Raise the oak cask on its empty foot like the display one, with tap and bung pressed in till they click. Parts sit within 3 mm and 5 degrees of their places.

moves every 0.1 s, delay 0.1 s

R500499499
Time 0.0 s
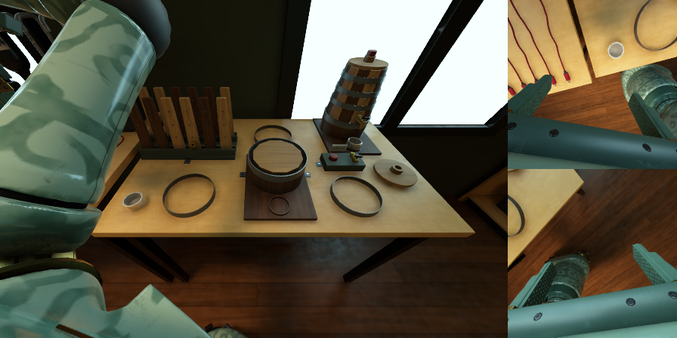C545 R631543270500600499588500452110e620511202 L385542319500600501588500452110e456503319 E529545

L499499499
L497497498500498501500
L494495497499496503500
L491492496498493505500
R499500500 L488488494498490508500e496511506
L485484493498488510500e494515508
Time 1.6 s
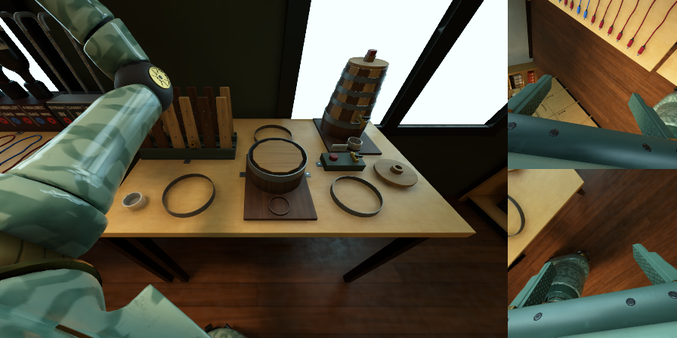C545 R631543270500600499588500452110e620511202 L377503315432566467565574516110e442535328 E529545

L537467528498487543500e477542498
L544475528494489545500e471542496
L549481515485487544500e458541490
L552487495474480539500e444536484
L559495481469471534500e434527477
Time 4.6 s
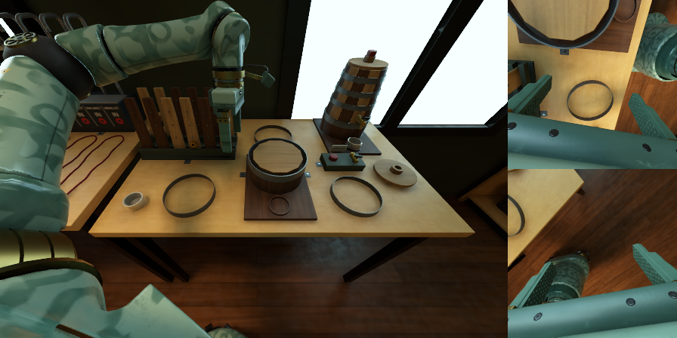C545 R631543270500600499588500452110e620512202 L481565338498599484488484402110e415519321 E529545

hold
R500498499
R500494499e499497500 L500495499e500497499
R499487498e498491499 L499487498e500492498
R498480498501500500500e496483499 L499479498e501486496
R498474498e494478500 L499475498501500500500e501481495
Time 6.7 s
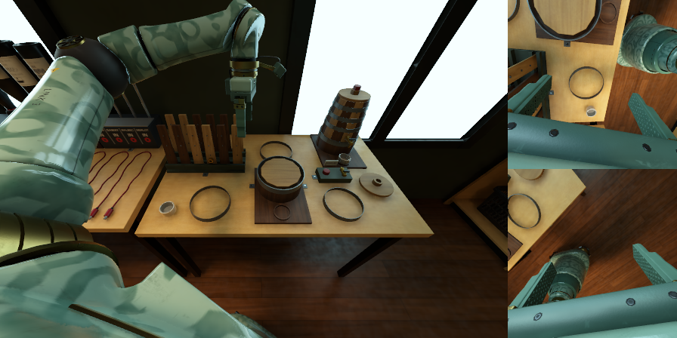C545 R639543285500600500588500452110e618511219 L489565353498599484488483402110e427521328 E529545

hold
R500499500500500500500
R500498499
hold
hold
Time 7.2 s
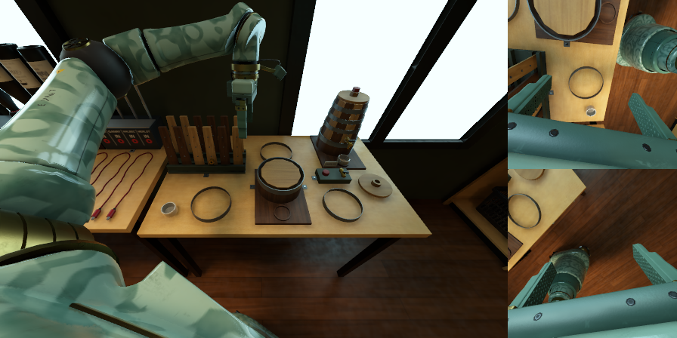C545 R639544285500600500588500452110e618511219 L489566353498599484488483402110e427521328 E529545

B502501501
B505502502
B508503503
B510504504
B512505505
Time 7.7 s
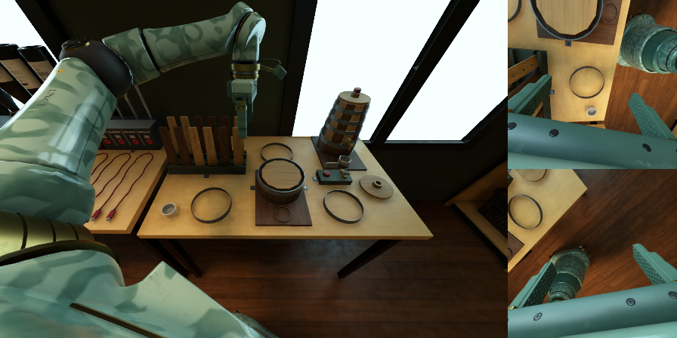C545 R639544285500600500588500452110e618511220 L489566353498599484488484402110e427521329 E529545

B514506505
B517506506
B519507507
B520508508
B521509508
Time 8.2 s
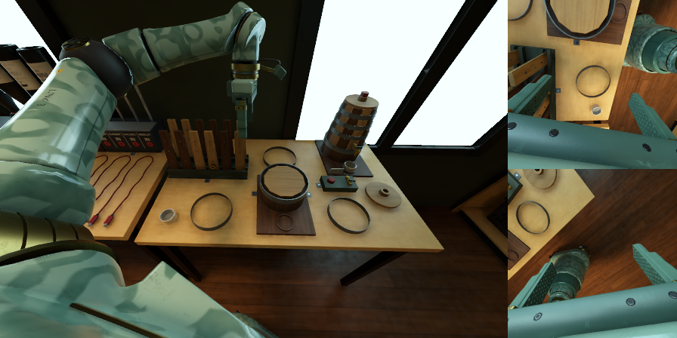C545 R639544285500600500588500452110e618511221 L489566353498599484488484402110e427521329 E529545

B523509508
B524509509
B524509509
B524510509
B524510509
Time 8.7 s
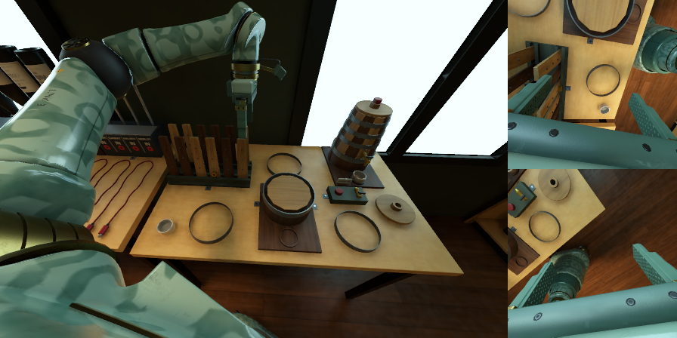C545 R639544285500600500588500452110e618511221 L489566353498599484488483402110e427521329 E529545

B524510510
B524509509
B524509509
B522509508
B520508508
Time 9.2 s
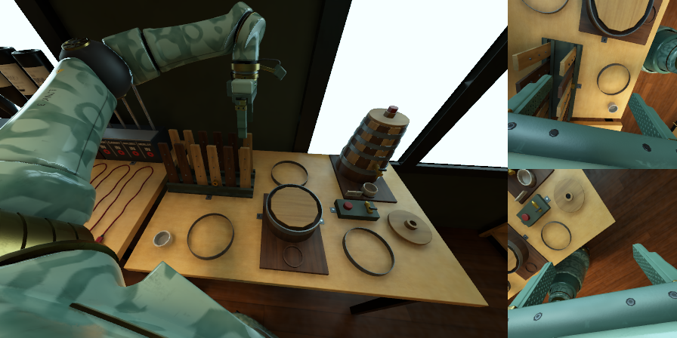C545 R639544285500600499588500452110e618511219 L489566353498599484488483402110e427521328 E529545

B519508507
B518507507
B516506506
B514505505
B511505504
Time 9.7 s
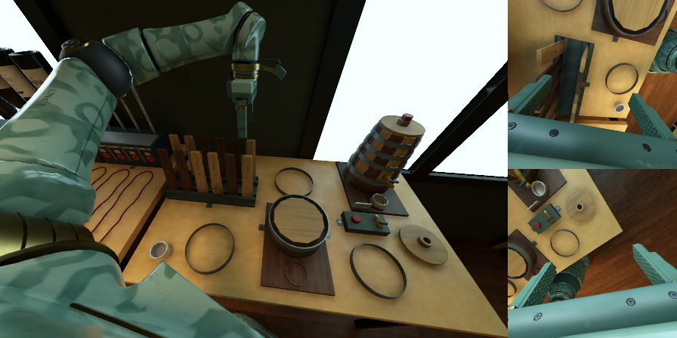C545 R639544285500600499588500452110e618511220 L489566353498599484488483402110e427521329 E529545

B508504503
B506502502
B504501501
hold
hold
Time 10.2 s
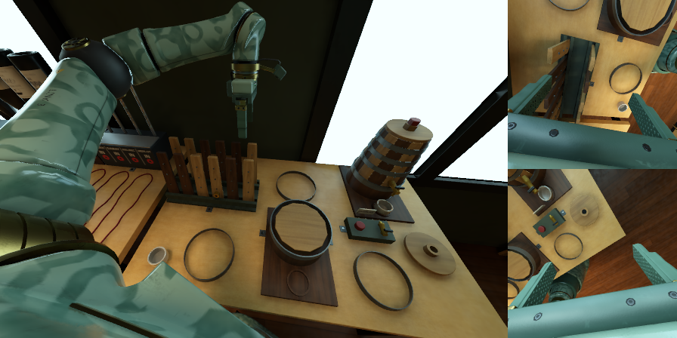C545 R639544285500600500588500452110e618511219 L489566353498599484488483402110e427521328 E529545

hold
R494506492500495500500 L499503499
R487515484500489500500 L500509499500500500487
R479524473500481500500 L500514497
R473530466500473500500 L499518497500500500471
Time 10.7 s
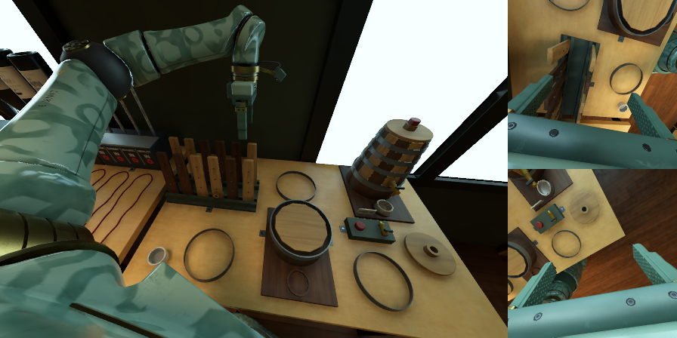C545 R636548281500600500592500462110e622515210 L489568353498599484488483402097e427523329 E529545

R469535461500468500500 L498523497
R468537460500467500500 L499525497500500500483
R467538460500467501500 L500524497
R468537460500467501500 L500521497501500500491
R471533464499472501500 L500517497
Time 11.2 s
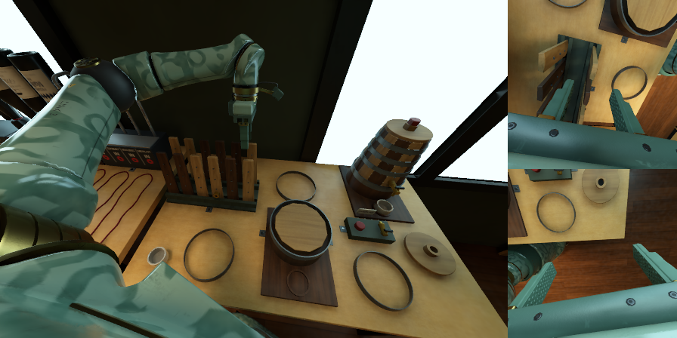C545 R620567261501600501598499518110e626528187 L489580351498599483488483402043e425530329 E529545

R475527470499478500500 L499513497500500500497
R482520478499487500500 L499509498
R489512486 L500506499
R494506493500500501500
hold
